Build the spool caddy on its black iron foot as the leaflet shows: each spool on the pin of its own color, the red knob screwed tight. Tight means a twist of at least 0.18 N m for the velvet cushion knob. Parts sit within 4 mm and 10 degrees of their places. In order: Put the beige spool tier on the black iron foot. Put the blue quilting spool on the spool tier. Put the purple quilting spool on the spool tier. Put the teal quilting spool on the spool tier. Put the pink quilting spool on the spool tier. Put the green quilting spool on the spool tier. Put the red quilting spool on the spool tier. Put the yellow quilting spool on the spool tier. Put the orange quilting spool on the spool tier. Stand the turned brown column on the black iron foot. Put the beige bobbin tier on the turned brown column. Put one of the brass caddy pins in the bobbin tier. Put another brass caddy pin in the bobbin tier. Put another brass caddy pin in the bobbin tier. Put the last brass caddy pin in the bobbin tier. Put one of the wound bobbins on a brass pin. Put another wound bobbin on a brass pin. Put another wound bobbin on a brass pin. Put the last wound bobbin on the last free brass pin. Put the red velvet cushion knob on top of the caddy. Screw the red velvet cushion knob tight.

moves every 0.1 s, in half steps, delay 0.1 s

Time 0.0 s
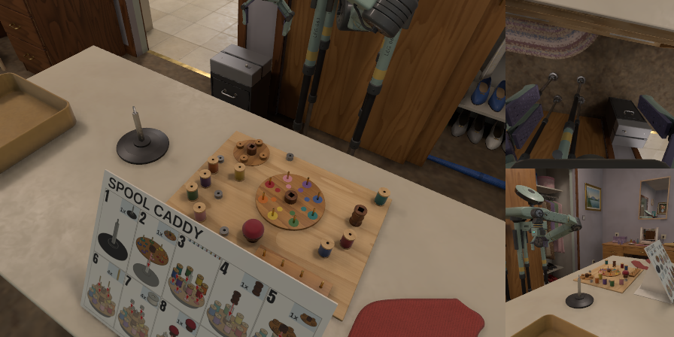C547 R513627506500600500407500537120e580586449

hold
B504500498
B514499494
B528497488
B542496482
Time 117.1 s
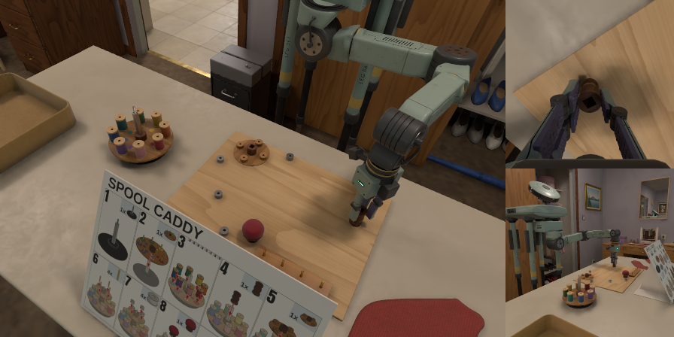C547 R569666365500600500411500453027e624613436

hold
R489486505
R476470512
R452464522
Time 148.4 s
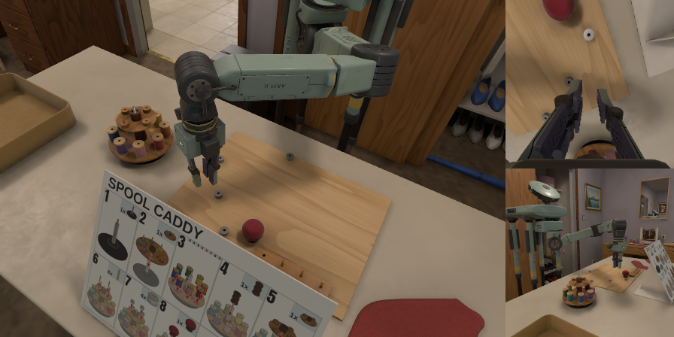C547 R482648368499600500422500437020e567598403

R584518428499466498500
R582518432500468500500
R582520432500470500500
R584520428499470498500
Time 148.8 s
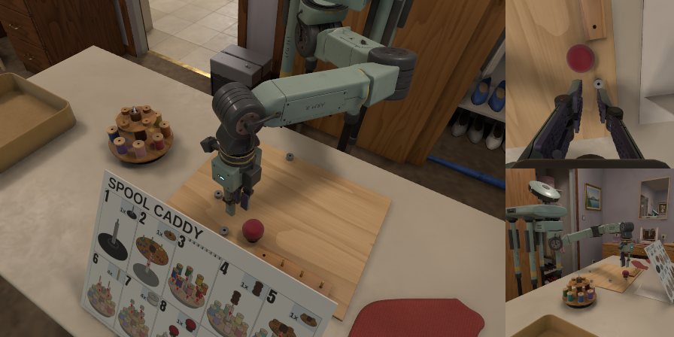C547 R500652353499600500440500420020e575600404

R581518431499474498500
R580518433500476500500
R568522444500478500500
R553528457497484500500
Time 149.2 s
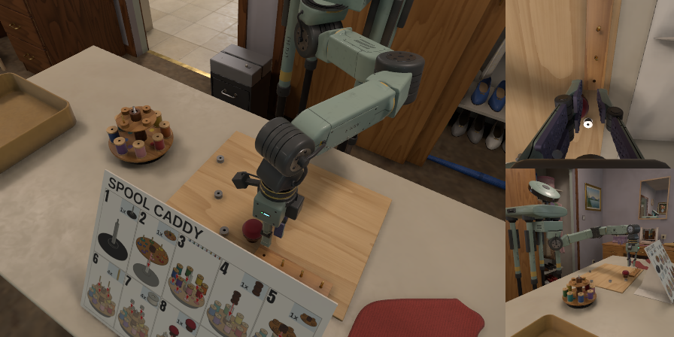C547 R518656338499600501457500410020e579603405

R530530474497492500500
R514528488
hold
R498506501
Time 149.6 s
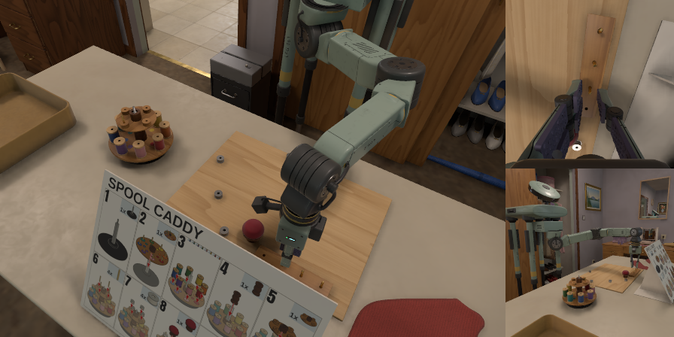C547 R524662333499600500462500407020e580606404

hold
R500500500
R500502500
R498512501
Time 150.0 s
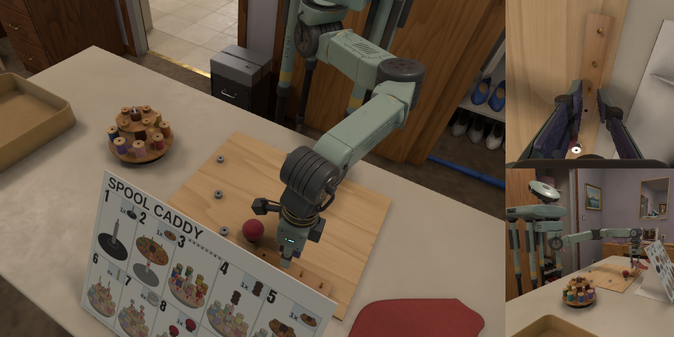C547 R523663333499600500462499407020e580606404

R498526501502500499500
R500528500
R500522500
R500512500
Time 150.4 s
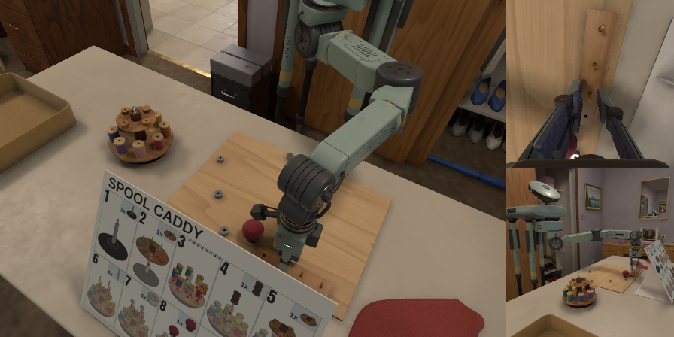C547 R523668333500600500462500407020e580609404

hold
hold
R498500501500500500480
hold
hold
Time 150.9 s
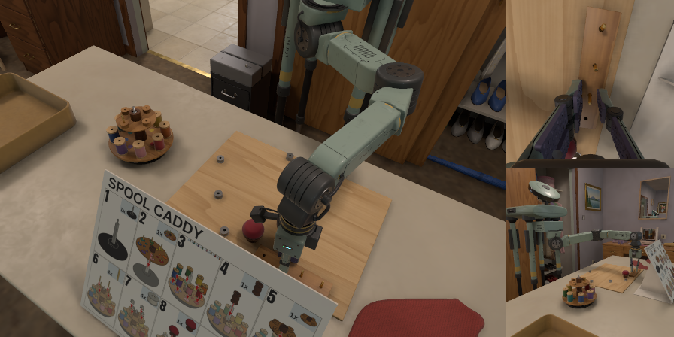C547 R523668334500600500462500407019e580609404

hold
hold
hold
hold
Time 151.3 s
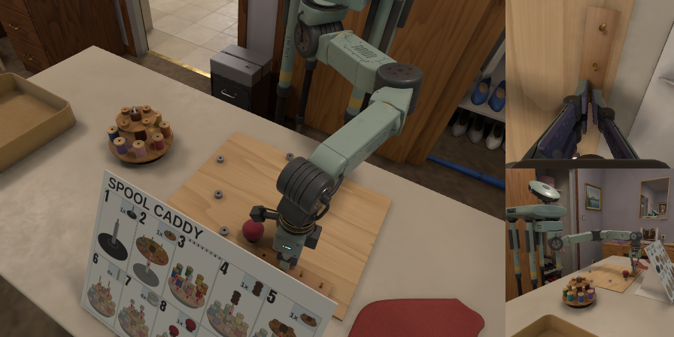C547 R523668334500600500462500407004e580609404

hold
hold
hold
R500478500
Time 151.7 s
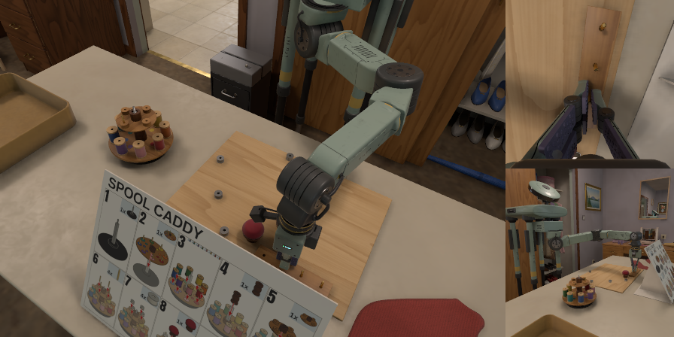C547 R523668334500600500462500407003e580609404

R497456502
R477438516
R453434531
R431440544
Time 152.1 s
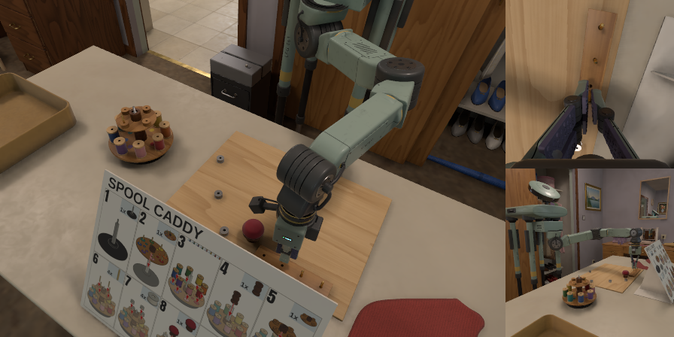C547 R520659336500600500462500407003e578603405

R419454552
R410468556
R410476556
R410478559
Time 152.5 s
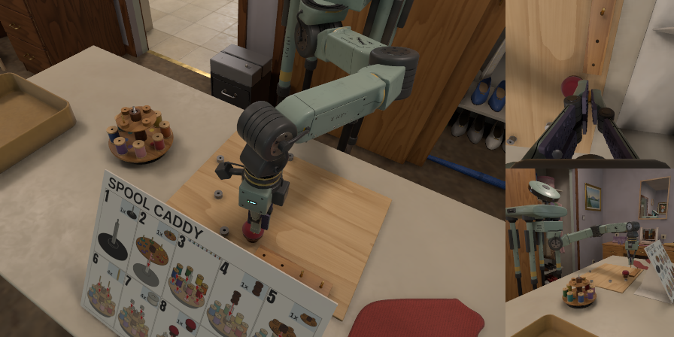C547 R502649347500600500462500407003e570598404

R408480560
R409482562500498500500
R410482564
R415482567
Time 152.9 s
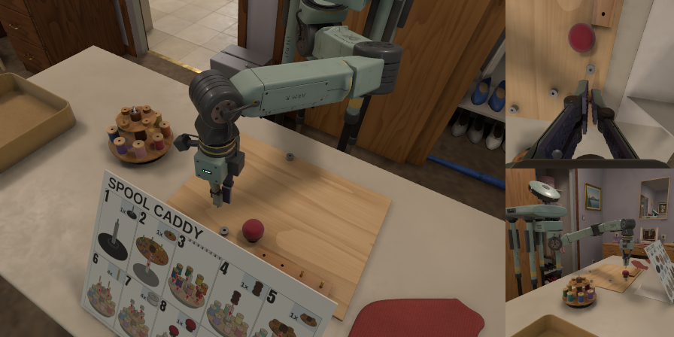C547 R483645360501600500463500407003e559595403

R413480571
R419480572
R421480575
R424482576
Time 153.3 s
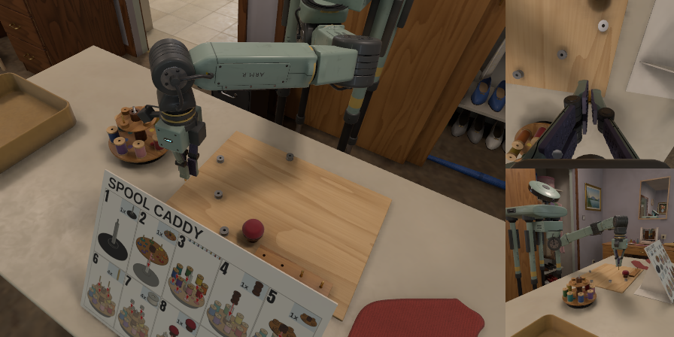C547 R464641375501600500463500407003e548591404

R427482576
R430482581
R432482585
R434482586
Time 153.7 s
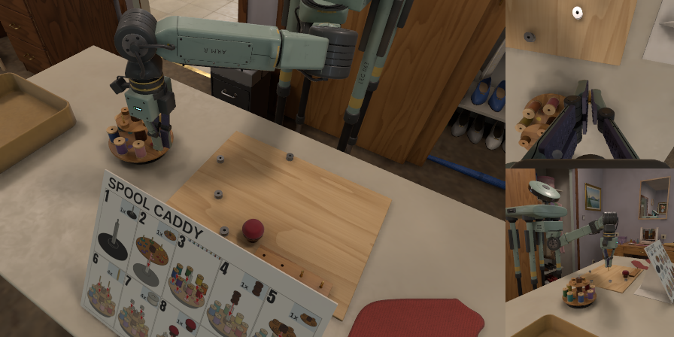C547 R449637392500600500463500407003e535588406

R436482587
R436482589
R437484591
R439492587
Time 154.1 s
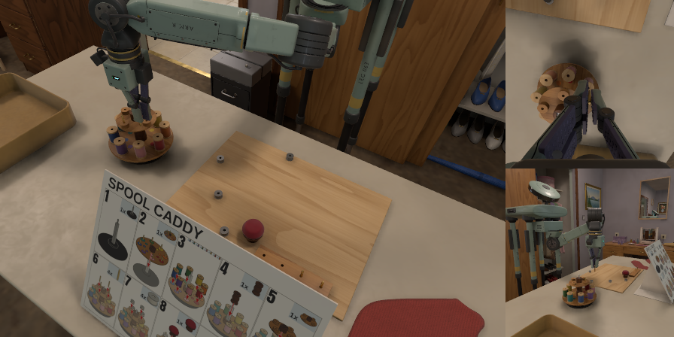C547 R434633411501600500463500407003e522586411

R441500586
R447512574
R460524558
R478530531
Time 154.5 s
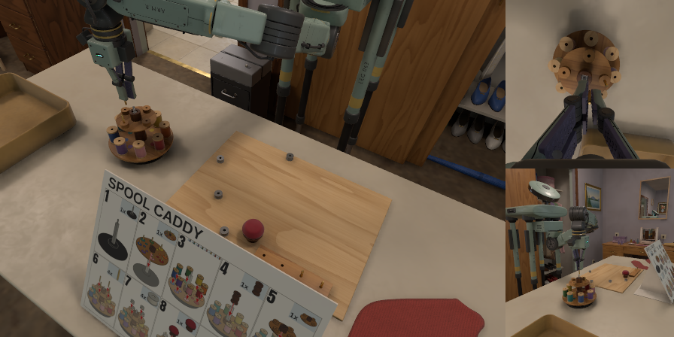C547 R423634428501600500463500407003e510586417

R492528513
R498516504
hold
R500500500
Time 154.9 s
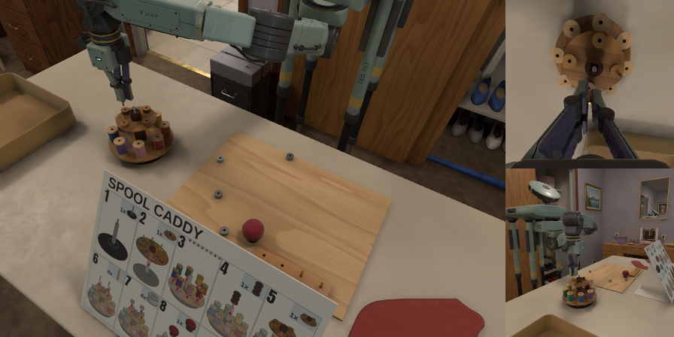C547 R421639431500600500463500407003e509588416

hold
hold
R501504502
R504508502
R503510500
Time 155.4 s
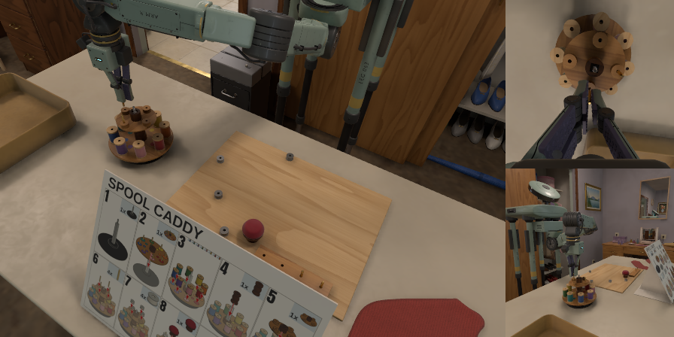C547 R421640431500600500463500407003e509588416

R500508500
R500508500
R500508500
R500506500
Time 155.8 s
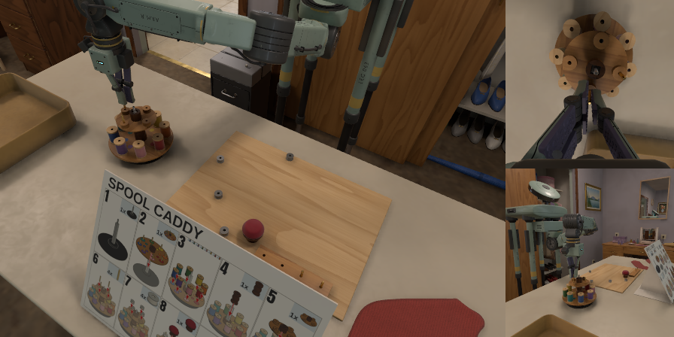C547 R421641431500600500463500407003e510589416

R500504500
R500504500
R500506500
R500506500
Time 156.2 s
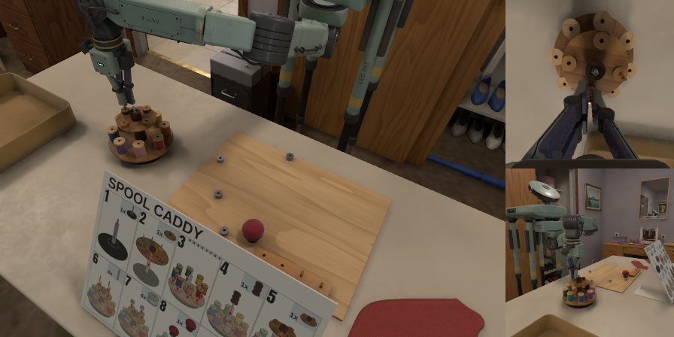C547 R421642431500600500463500407003e510589415

R500506500
R500508500
R500508500
R500508500
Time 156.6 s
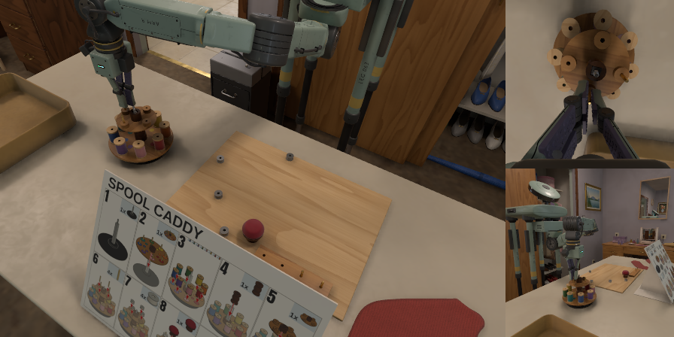C547 R421644431500600500463500407003e510590415

R500508500
hold
hold
hold
